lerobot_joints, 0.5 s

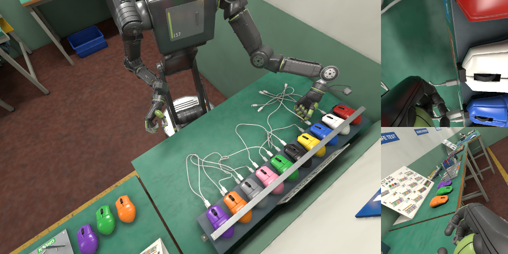R joints -25 12 -14 128 -55 -55 140, 408 -260 105, 92 16 -35, 17 -99 -1, 10, tips 17 29 107, 18 65 108, 6 43 74, -10 40 66, -22 39 59. L joints 44 17 32 55 34 -100 107, 608 358 104, 63 -76 -17, 22 -3 97, 0, tips 16 -35 107, 19 -52 109, 6 -45 62, -10 -43 56, -22 -42 51. Torso joints 456. Base. Camera 840 -232 855, -47 13 -87, 35 93 -5
{"right_j1.pos": -24.5, "right_j2.pos": 12.2, "right_j3.pos": -13.9, "right_j4.pos": 128.1, "right_j5.pos": -55.1, "right_j6.pos": -54.7, "right_j7.pos": 140.4, "right_grip.pos": 10, "right_thumb_x.pos": 17.5, "right_thumb_y.pos": 29.1, "right_thumb_z.pos": 106.6, "right_index_x.pos": 17.6, "right_index_y.pos": 64.8, "right_index_z.pos": 107.7, "right_middle_x.pos": 5.8, "right_middle_y.pos": 43.2, "right_middle_z.pos": 73.7, "right_ring_x.pos": -10.0, "right_ring_y.pos": 39.8, "right_ring_z.pos": 66.4, "right_little_x.pos": -21.5, "right_little_y.pos": 38.7, "right_little_z.pos": 59.5, "left_j1.pos": 43.8, "left_j2.pos": 17.1, "left_j3.pos": 31.9, "left_j4.pos": 55.0, "left_j5.pos": 33.6, "left_j6.pos": -100.1, "left_j7.pos": 106.6, "left_grip.pos": 0, "left_thumb_x.pos": 16.0, "left_thumb_y.pos": -35.1, "left_thumb_z.pos": 106.9, "left_index_x.pos": 19.2, "left_index_y.pos": -52.0, "left_index_z.pos": 108.5, "left_middle_x.pos": 6.3, "left_middle_y.pos": -45.3, "left_middle_z.pos": 62.3, "left_ring_x.pos": -10.0, "left_ring_y.pos": -43.2, "left_ring_z.pos": 55.8, "left_little_x.pos": -21.9, "left_little_y.pos": -41.8, "left_little_z.pos": 50.6, "t1.pos": 456.3, "forward.pos": 0.0, "left.pos": 0.0, "turn_left.pos": 0.0}

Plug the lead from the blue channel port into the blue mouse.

{"right_j1.pos": -24.4, "right_j2.pos": 12.2, "right_j3.pos": -14.0, "right_j4.pos": 128.0, "right_j5.pos": -55.1, "right_j6.pos": -54.7, "right_j7.pos": 140.3, "right_grip.pos": 11, "right_thumb_x.pos": 17.4, "right_thumb_y.pos": 28.5, "right_thumb_z.pos": 106.0, "right_index_x.pos": 17.6, "right_index_y.pos": 64.4, "right_index_z.pos": 107.6, "right_middle_x.pos": 5.7, "right_middle_y.pos": 43.3, "right_middle_z.pos": 73.9, "right_ring_x.pos": -10.0, "right_ring_y.pos": 39.8, "right_ring_z.pos": 66.5, "right_little_x.pos": -21.3, "right_little_y.pos": 38.8, "right_little_z.pos": 59.4, "left_j1.pos": 49.6, "left_j2.pos": 19.7, "left_j3.pos": 29.8, "left_j4.pos": 44.8, "left_j5.pos": 32.1, "left_j6.pos": -99.6, "left_j7.pos": 106.4, "left_grip.pos": 0, "left_thumb_x.pos": 20.0, "left_thumb_y.pos": -56.0, "left_thumb_z.pos": 92.9, "left_index_x.pos": 24.0, "left_index_y.pos": -32.9, "left_index_z.pos": 93.5, "left_middle_x.pos": 6.3, "left_middle_y.pos": -44.6, "left_middle_z.pos": 63.1, "left_ring_x.pos": -10.1, "left_ring_y.pos": -43.4, "left_ring_z.pos": 55.7, "left_little_x.pos": -21.5, "left_little_y.pos": -41.8, "left_little_z.pos": 50.6, "t1.pos": 456.3, "forward.pos": -0.1, "left.pos": 0.1, "turn_left.pos": 0.0}
